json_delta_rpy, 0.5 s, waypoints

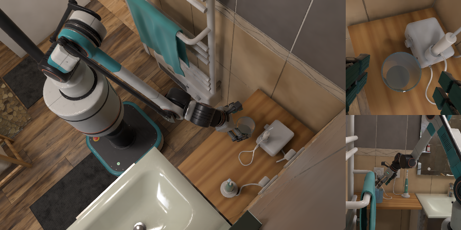R 409 -664 140, 50 -31 -81, -53 -85 0, 106. Camera 65 -864 1316, 14 34 -93, 72 -68 -14

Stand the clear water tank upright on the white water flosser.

{"arm": {"position": {"x": 4.5, "y": -1.7, "z": -6.8}, "rotation": {"roll": 0.0, "pitch": -0.5, "yaw": 0.0}, "grip": 0.86}}
